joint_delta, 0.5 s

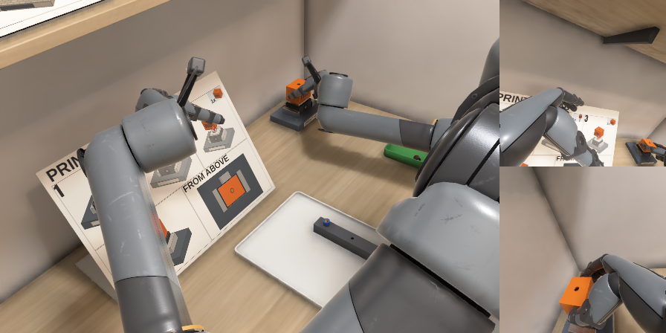R joints 9 12 -7 78 -45 -53 141, 658 -379 86, 82 0 -57, -1 -100 -2, 50, tips 17 10 124, 26 76 124, 6 76 124, -14 43 56. L joints 13 52 -9 114 -112 44 -126, 557 106 308, 16 -81 -56, -99 -16 -5, 96, tips 17 13 122, 29 -106 123, 6 -107 125, -18 -107 121. Torso joints 721. Base. Camera 56 504 684, 53 -57 -63, -77 -63 -7

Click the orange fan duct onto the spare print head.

R501509490475493512529485t504538491i498480495m500481494r500500500 L502499499499499500500500 B500500500
